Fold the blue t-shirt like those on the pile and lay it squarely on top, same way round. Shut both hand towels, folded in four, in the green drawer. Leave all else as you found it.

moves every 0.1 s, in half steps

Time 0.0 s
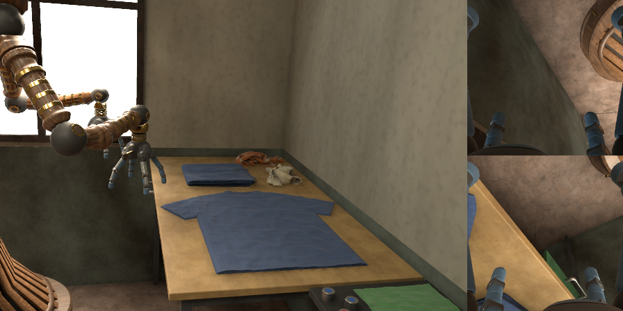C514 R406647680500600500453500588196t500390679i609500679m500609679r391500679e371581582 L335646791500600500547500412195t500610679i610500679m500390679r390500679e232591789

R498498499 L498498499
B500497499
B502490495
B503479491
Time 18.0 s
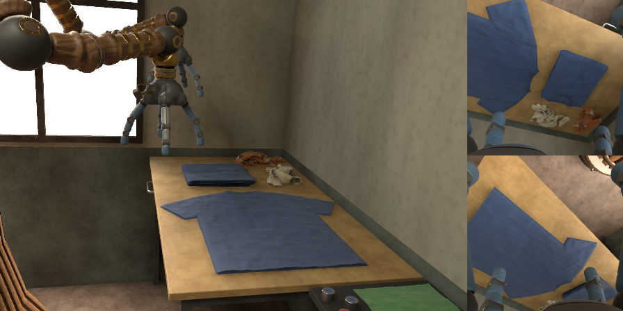C514 R448572563500600500478500598196t500390679i609500679m500609679r391500679e387506478 L438552694500600499402500521195t500610679i640500663m500390679r360500663e340512714

Li506500495r494500495
hold
Ri502500499r498500499
Ri511500496r489500496
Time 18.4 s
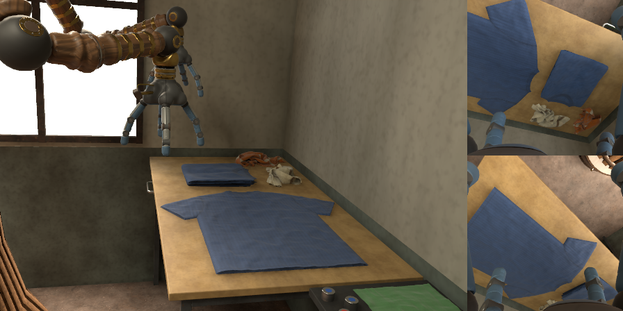C514 R448572563500600500478500598196t500390679i610500679m500609679r390500679e387506478 L438552694500600499402500521195t500610679i646500657m500390679r354500657e340512714

Ri517500492r483500492
Ri523500488r476500487
Ri526500483r474500484
hold
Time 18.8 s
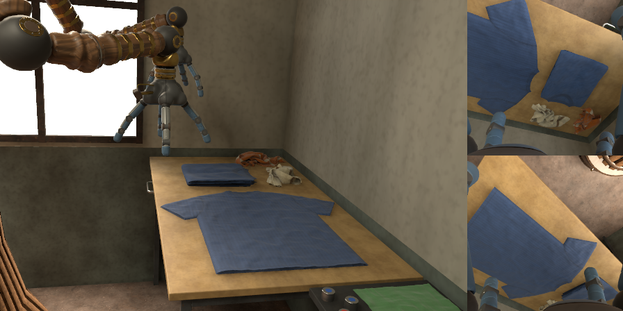C514 R448572563500600500478500598196t500390679i633500667m500609679r366500667e387506478 L438552694500600499402500521195t500610679i646500658m500390679r354500658e340512714

Ri512500491r489500491
Ri506500495r495500495
Rr497500497
Ri501500499 B501500500
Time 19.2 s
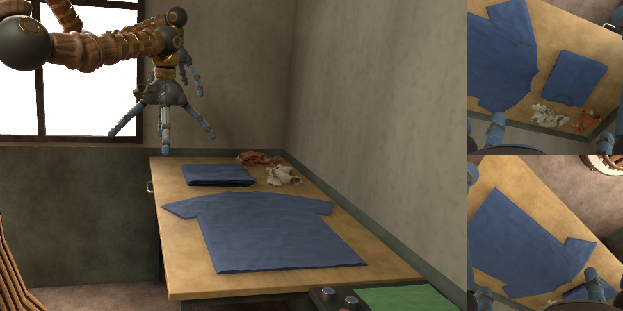C514 R448572563500600500478500598196t500390679i645500658m500609679r356500658e387506478 L438552694500600499402500521195t500610679i646500658m500390679r354500658e340512714

B505499500
B511498500
B517497500
B523497500
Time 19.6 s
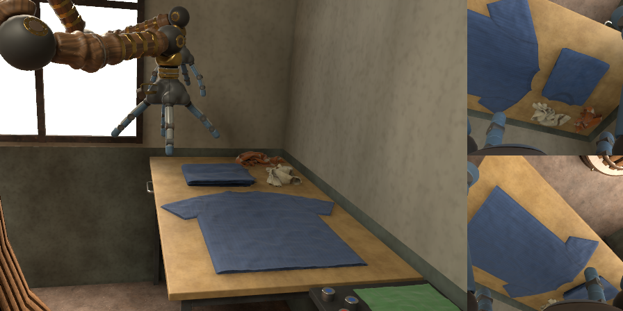C514 R451572563500600500478500598196t500390679i646500657m500609679r354500657e392506478 L442551695500600499402500521195t500610679i646500658m500390679r354500658e344511715

B528496500
B533495501
B537494501
B540493500
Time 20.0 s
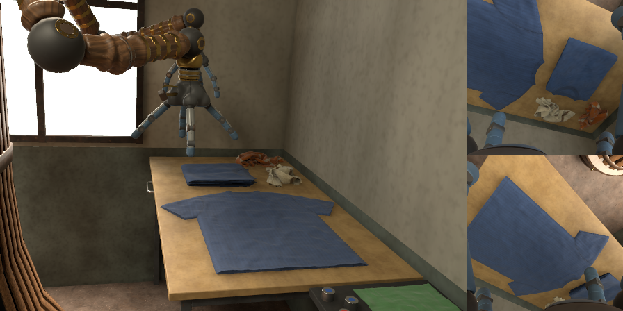C514 R467572565500600500478500598196t500390679i646500657m500609679r354500657e406506479 L456552696500600499402500521195t500610679i646500658m500390679r354500658e358511716

B542493500
B545493501
B546493501
B546493501
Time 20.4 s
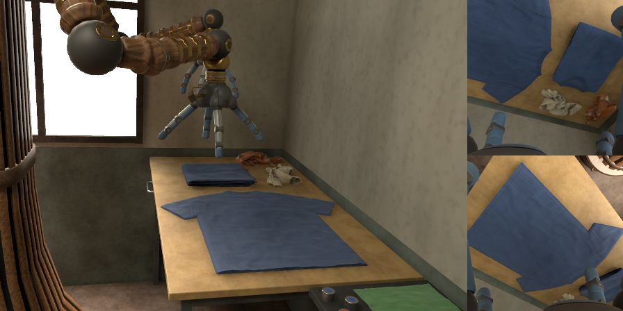C514 R486572566500600500478500598196t500390679i646500657m500609679r354500657e426506480 L476552697500600499402500521195t500610679i646500658m500390679r354500658e377512717

B545493500
B544493500
B542493501
B540494501
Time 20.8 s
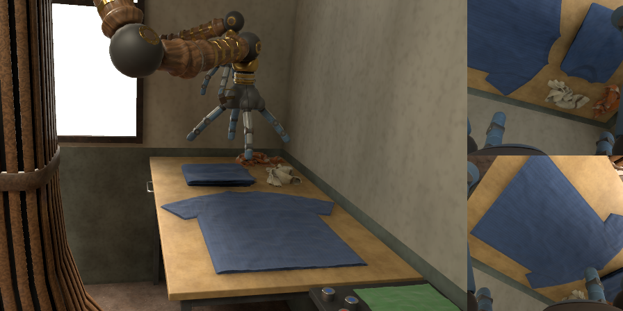C514 R506572567500600500478500598196t500390679i646500657m500609679r354500657e446506482 L495552699500600499402500520195t500610679i646500658m500390679r354500658e397512718

B536495500
B531495500
B526496501
B522497501
